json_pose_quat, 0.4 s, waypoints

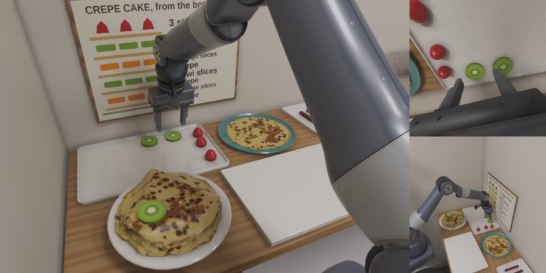R 670 -98 65, 23 -6 -97, 23 97 -1, 62. Base. Camera 107 256 437, 64 -55 -53, -65 -76 -1
{"arm": {"position": [0.670, -0.098, 0.065], "rotation": [0.116, 0.116, 0.986, -0.017], "gripper": 0.062}, "base": [0.000, 0.000, 0.000]}

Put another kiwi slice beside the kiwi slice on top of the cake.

{"arm": {"position": [0.687, -0.113, 0.053], "rotation": [0.136, 0.132, 0.982, -0.019]}}
